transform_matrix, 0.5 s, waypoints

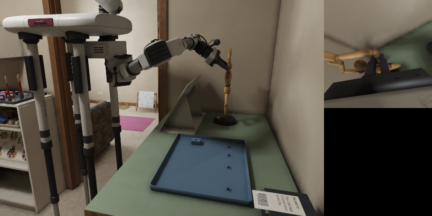R 775 179 335, 79 17 -58, -8 -92 -37, 13. Base. Camera 781 -1124 477, -26 92 -28, 96 27 -1
matrix: 0.604 -0.078 0.793 0.775 -0.343 -0.924 0.170 0.179 0.720 -0.375 -0.584 0.335; gripper: 0.013
base: 0.000 0.000 0.000

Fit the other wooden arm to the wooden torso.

matrix: 0.604 -0.078 0.793 0.775 -0.349 -0.921 0.175 0.180 0.717 -0.383 -0.583 0.332; gripper: 0.000
